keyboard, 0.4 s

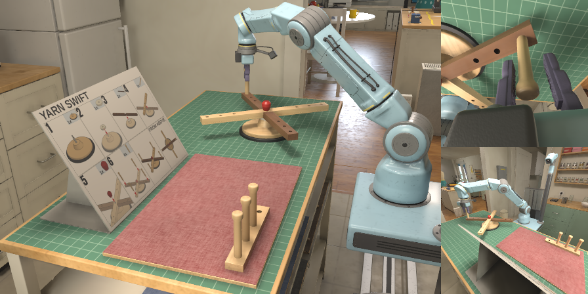R 88 408 1562, 0 100 0, -2 0 100, 32. Base. Camera 551, -1 40 92, 100 2 0

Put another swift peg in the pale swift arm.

> r62 s17 q1 z3
